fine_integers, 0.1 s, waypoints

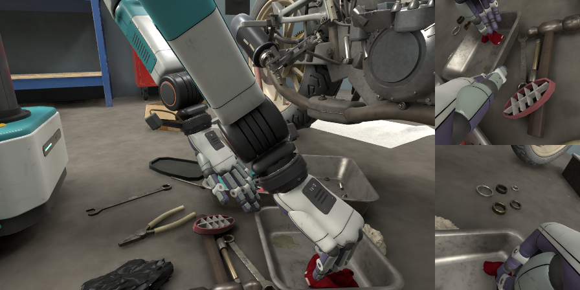R 534 -384 45, 17 16 -97, 50 -86 -5, 0, tips 17 50 121, 21 59 122, 4 46 123, -13 48 120, -28 50 106. L 422 -162 54, -14 17 -97, -62 75 22, 27, tips 55 -104 74, 27 -141 91, 4 -150 97, -18 -141 93, -40 -120 81. Camera 282 -639 320, 31 90 -30, 94 -33 -2
53448,-38400,4476,-29160,-7733,-3083,0,1684,4968,12097,2068,5938,12213,417,4621,12289,-1262,4815,11989,-2787,4990,10615,42179,-16164,5370,10259,-28715,-3259,2655,5532,-10397,7408,2677,-14120,9110,446,-14985,9661,-1753,-14105,9269,-3967,-12016,8088

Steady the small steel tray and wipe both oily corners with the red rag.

50618,-35909,6448,-29118,-7756,-3043,0,1706,6203,11477,2066,5291,12058,511,4160,12034,-1259,4848,11982,-2786,5036,10672,42147,-16177,5441,10239,-28622,-3480,2524,5532,-10403,7400,2678,-14110,9081,501,-14727,9965,-1728,-14087,9304,-3968,-12027,8075
